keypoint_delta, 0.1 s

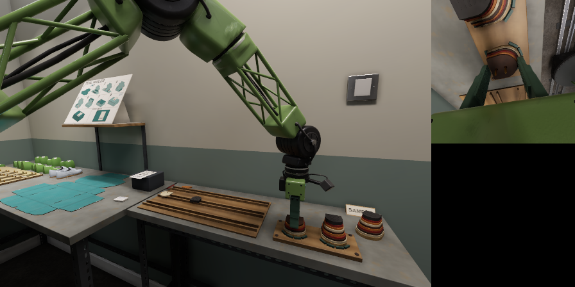R 229 313 538, 0 100 0, -43 0 -90, 54. Base. Camera 357, 0 14 99, 100 2 0

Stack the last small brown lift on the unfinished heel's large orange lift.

R500494500504500509496500491 B500500500
